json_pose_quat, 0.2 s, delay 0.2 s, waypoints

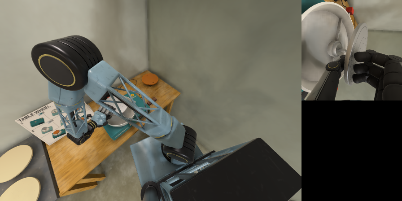R 499 287 941, 61 -68 -41, 27 -30 91, 0, tips 0 0 176, 30 14 132, 0 14 133, -30 14 132. Camera 8 175 1626, 54 -23 -81, -40 -92 0
{"arm": {"position": [0.499, 0.287, 0.941], "rotation": [0.509, 0.783, 0.300, 0.194], "gripper": 0.000, "thumb": [0.000, 0.000, 0.176], "index": [0.030, 0.014, 0.132], "middle": [0.000, 0.014, 0.133], "ring": [-0.030, 0.014, 0.132]}}

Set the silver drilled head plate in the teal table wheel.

{"arm": {"position": [0.498, 0.286, 0.935], "rotation": [0.517, 0.778, 0.299, 0.196], "thumb": [0.000, 0.020, 0.164], "index": [0.030, 0.013, 0.132], "middle": [0.000, 0.013, 0.131], "ring": [-0.030, 0.012, 0.131]}}
